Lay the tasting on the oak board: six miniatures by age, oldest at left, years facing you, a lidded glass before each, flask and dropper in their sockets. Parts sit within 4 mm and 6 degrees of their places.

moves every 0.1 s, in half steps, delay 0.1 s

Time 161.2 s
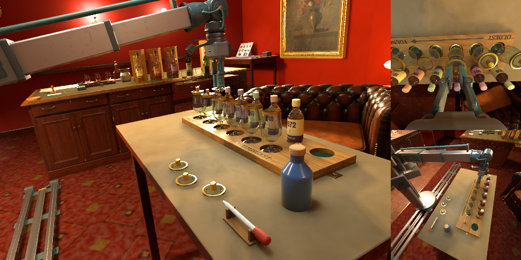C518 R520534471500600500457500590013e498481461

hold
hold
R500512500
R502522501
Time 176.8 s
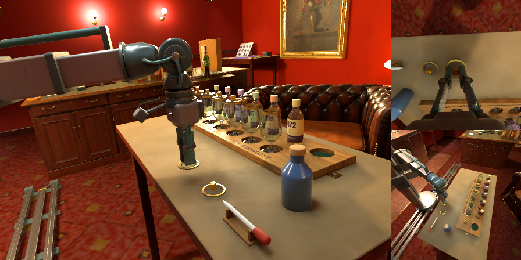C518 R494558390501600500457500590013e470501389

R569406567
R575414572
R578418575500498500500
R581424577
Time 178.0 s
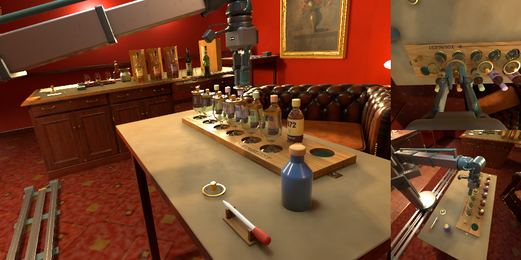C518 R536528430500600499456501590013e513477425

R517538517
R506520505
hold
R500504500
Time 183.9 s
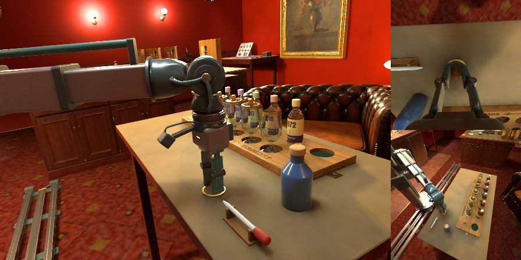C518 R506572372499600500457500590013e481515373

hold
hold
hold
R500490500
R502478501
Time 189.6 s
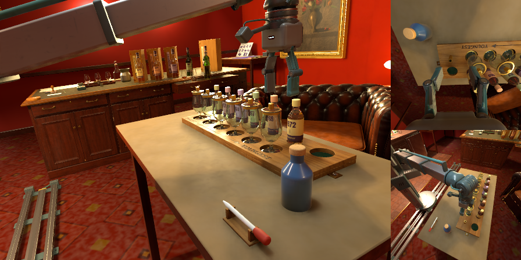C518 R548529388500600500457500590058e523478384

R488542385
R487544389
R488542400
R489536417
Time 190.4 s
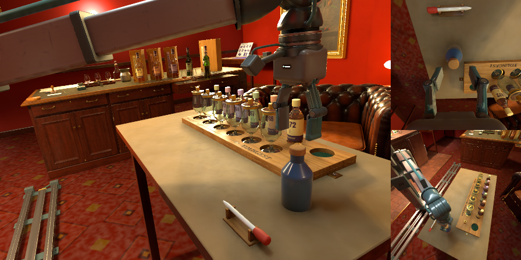C518 R544541358500600500457500590058e519487360

hold
hold
R500512500
R500524500
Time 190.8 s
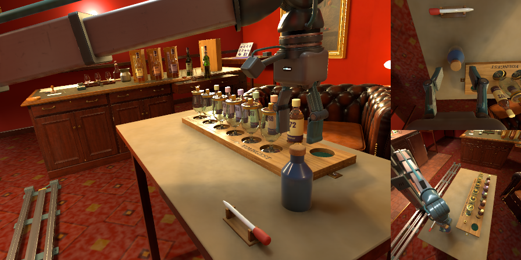C518 R544541357500600500457500590058e519488360

R503536500502500501500
R503540500
R501536498
R500530500500500500487
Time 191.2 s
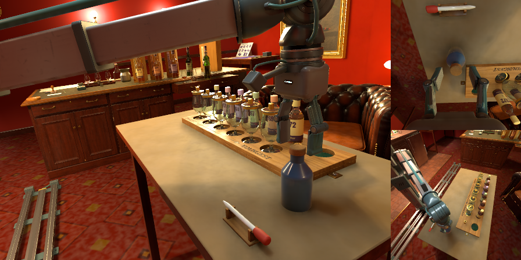C518 R544548357500600500457499590058e520494359

R500520500
R500514500
hold
hold
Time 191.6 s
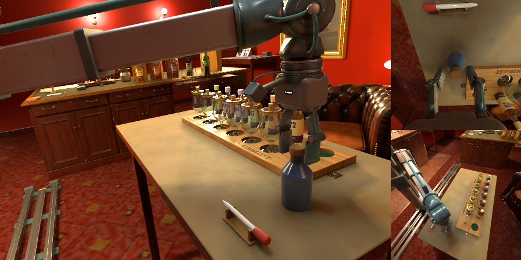C518 R544551357500600500457500590045e520496359

R500500500500500500460
R500500500500500500460
R500500500500500500460
hold
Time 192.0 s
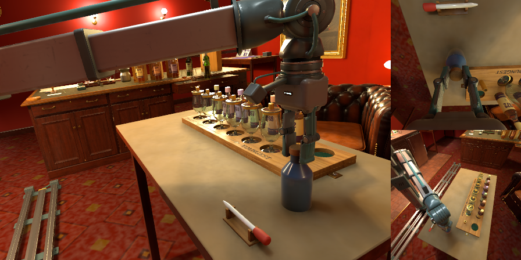C518 R544551357500600500457500590027e520496359

hold
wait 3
R502490501
R503474505
R511448515
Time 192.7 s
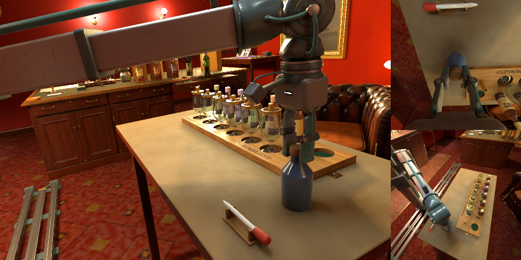C518 R545550357500600500457500590026e520495360

R522428529
R542416552
R557416572
R570430591
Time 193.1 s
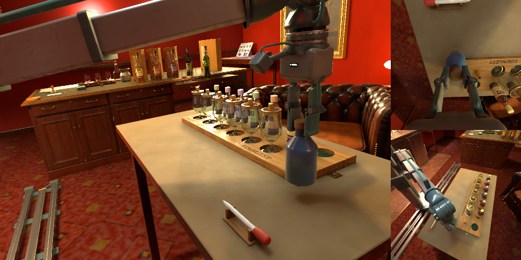C518 R551537365500600500457500590026e526483366

R576446599
R581466606
R582484607
R579508607
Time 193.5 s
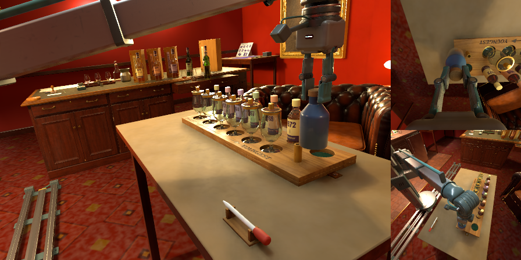C518 R564529383499600500457500590026e540477382

R573530599
R559554582
R543566560
R523558535
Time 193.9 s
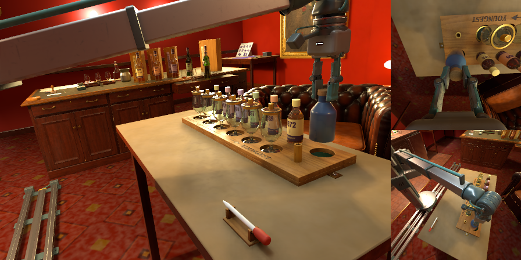C518 R576537398499600500457500590026e551484396

R510542516
hold
R500506500
R500500500
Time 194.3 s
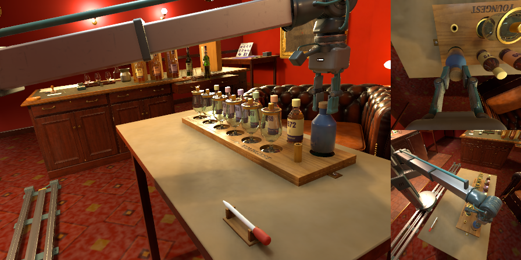C518 R577543400500600500457500590026e552489398

hold
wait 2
R500502500
R500506500
R501508498
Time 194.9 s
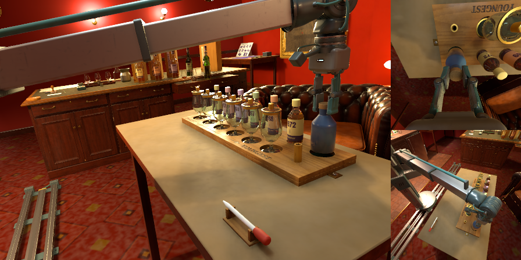C518 R577544400500600500457500590026e552489398

R501510498
R498510499
R500510500
R500510500
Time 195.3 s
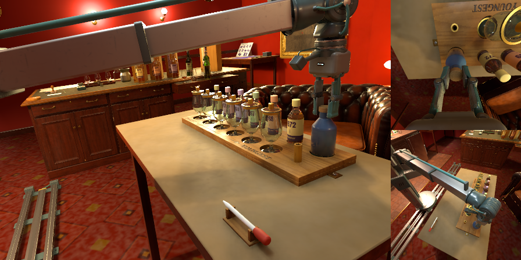C518 R577546400500600500457500590026e552491398

R500510500
R500512500
R498510499
hold
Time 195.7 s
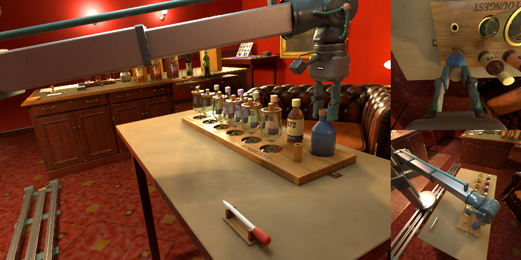C518 R577548400500600500457500590026e552493398

hold
R500498500
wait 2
R499500502498500499521
hold
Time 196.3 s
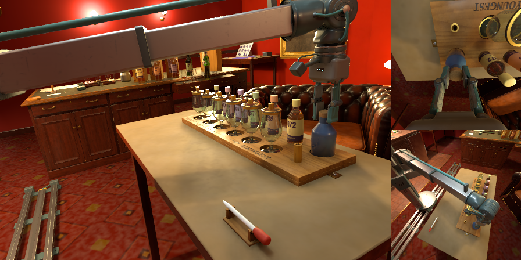C518 R577548400500600500457500590027e552494398

hold
hold
hold
hold
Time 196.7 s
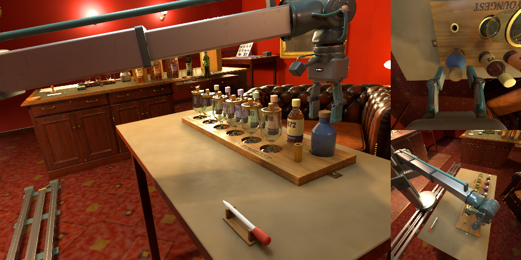C518 R577548400500600500457500590048e552494398

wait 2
R497482497
R489462491500496500497
R465444473500480500500
R441440452502460501500
R419456431502446501500
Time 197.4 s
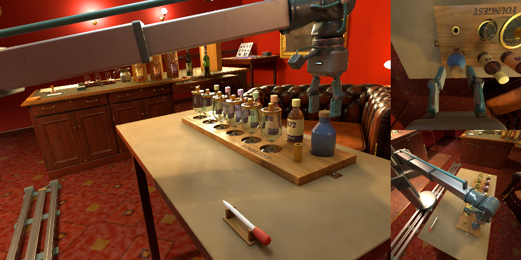C518 R574542397500600500451500587045e547487394

R411478416500438500500
R410504405500436500500
R414520400500434500500
R418532396500434500500
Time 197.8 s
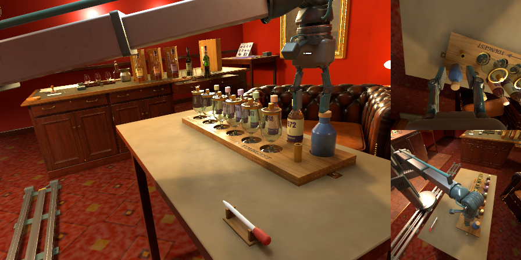C518 R558538383500600500423500563045e532485380

R422540394500434500500
R423546393499434502500
R426550392499434502500
R428550394499434502500
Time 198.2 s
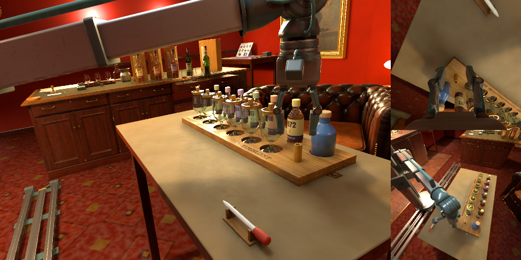C518 R545546364500600500404500528044e518492364

R428550394500434500500
R428550394500434500500
R429550395500434500500
R434546404500440500500
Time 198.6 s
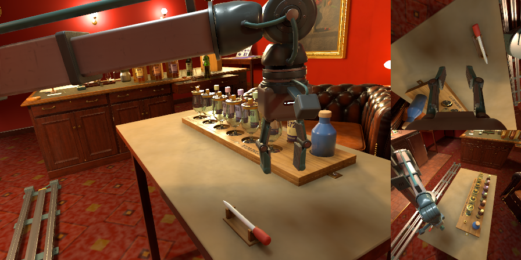C518 R532554345500600501401500488044e506500347

R444540418500448500500
R460530439500462500500
R474518459499474502500
R487510478
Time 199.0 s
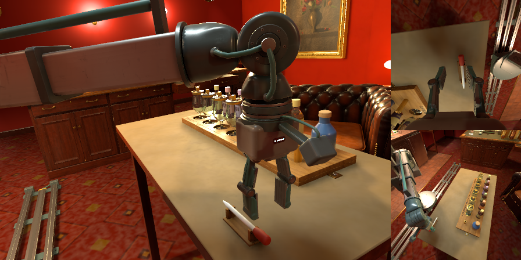C518 R523561332500600501408500460045e498506336

hold
hold
hold
R499512502498500499500
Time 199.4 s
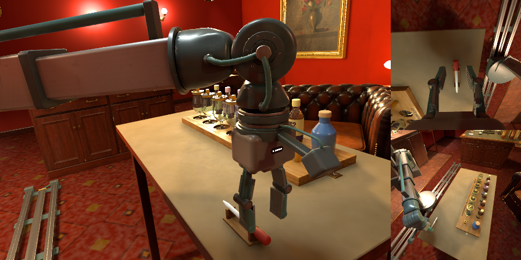C518 R522562330499600500410499456045e498506336

R499524502
R499538502
R500542500
R500540500
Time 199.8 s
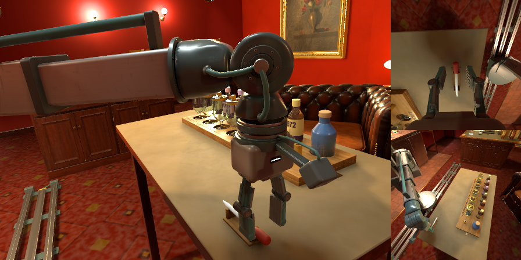C518 R521567330500600500410500456044e497511336

R500532500501500498486
R500524500
R500516500
hold
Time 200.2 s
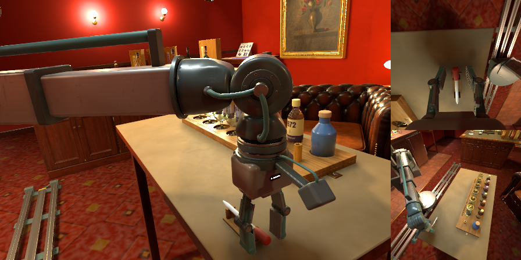C518 R521572330500600500410500456038e497515336

hold
R500500500500500500470
hold
hold
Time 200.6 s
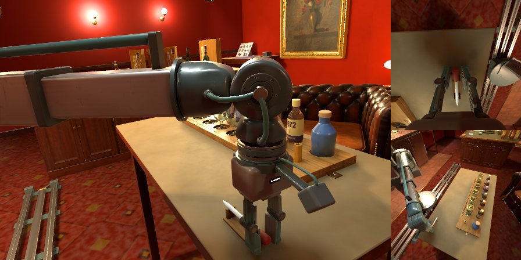C518 R521573330500600500410500456014e497515336

hold
hold
hold
R500488500498500499500
R502474501498500496500
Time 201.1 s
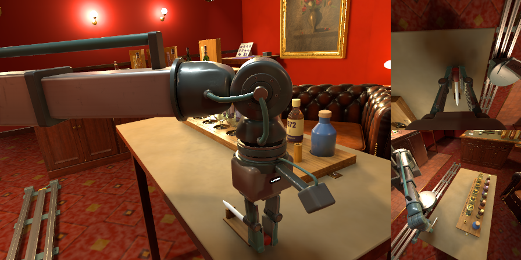C518 R521573330500600500410500456013e497515336

R505450507495500490500
R508432512489498485500
R516420519465494470500
R523416525442490453500
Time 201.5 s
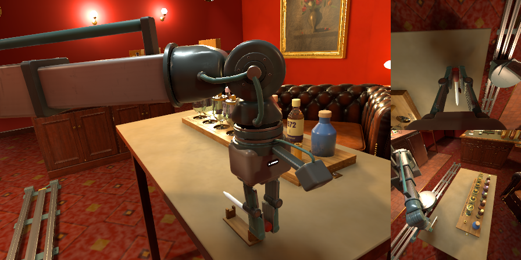C518 R523564331507600496410504456013e493506341

R528418535427484441500
R533418541421478435500
R538418548422468434500
R541418556424460435500
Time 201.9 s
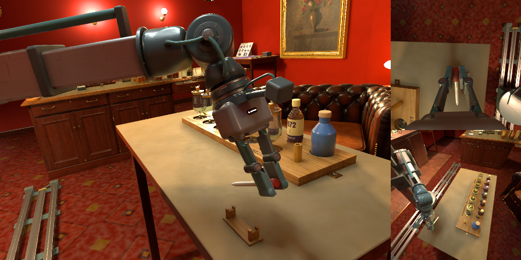C518 R528549337540582459418512444013e478505365

R543418563426452439500
R545420570427444443500
R546424579431436449500
R546426584434430457500
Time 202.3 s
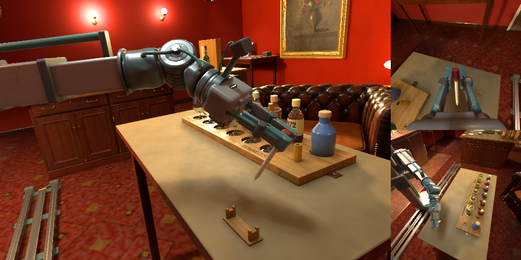C518 R535535347576539449442506419013e466514377

R548430591442424463500
R550432595454420468500
R554440604479416472500
R554448612504412480500
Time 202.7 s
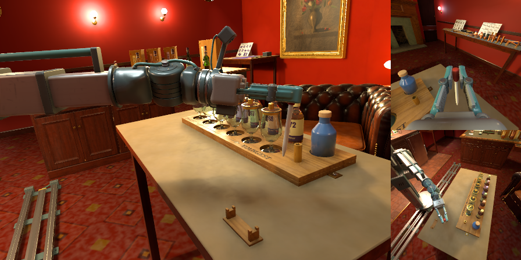C518 R544522363598507481482485403013e464517374

R558466617522410487500
R556488616525412495500
R548518598518434500500
R537540574512458505500
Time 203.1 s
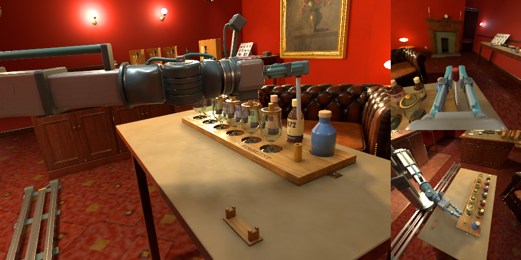C518 R554517383595499532531495405013e477518367

R522546545
R513538522502492504500
R505524507500498503500
hold
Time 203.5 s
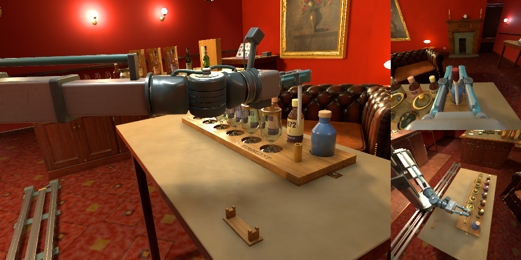C518 R558524391590500543543499410013e482523368

hold
hold
hold
R498510499
R498522499
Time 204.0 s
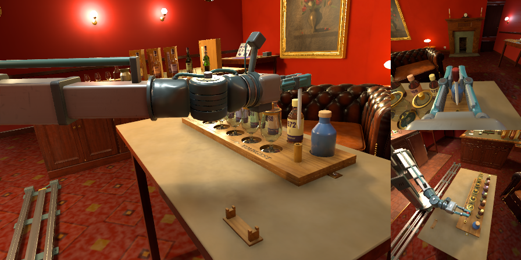C518 R558525391590500543543499410013e481523368

R497536497
R498546499
R498550499
R500552500
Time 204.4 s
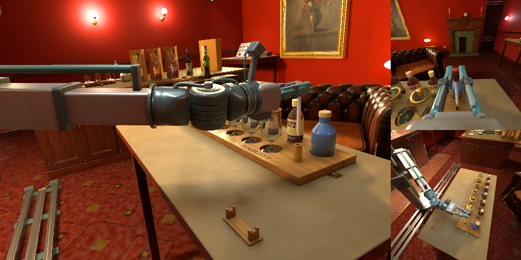C518 R557531391590500543543499410013e481530368

R500548500
R500546500
R499540502
R500534500
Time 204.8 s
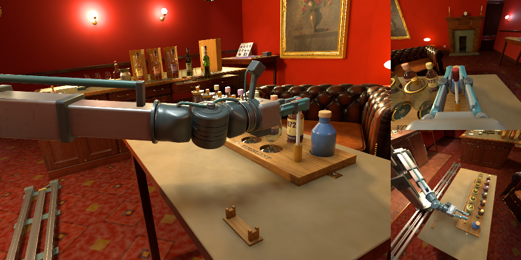C518 R557540391590500543543499410013e481537368

R500526500
R498522499
R500516500
R500510500
